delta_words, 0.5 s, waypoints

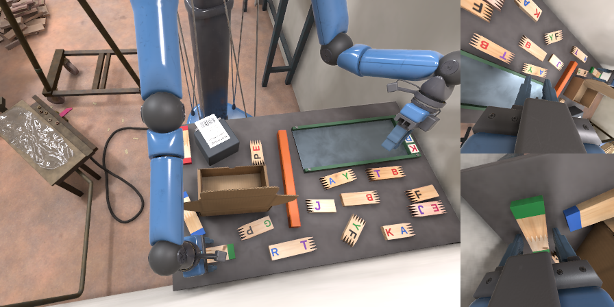R -34 784 39, 37 93 6, -16 0 99, 62. L 476 602 320, -23 88 -42, -83 -40 -40, 26. Base. Camera 1662, 3 90 43, 100 -3 0

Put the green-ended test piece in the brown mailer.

R right 1 down 1 tipaway 0 close 60 L right 0 B500501500
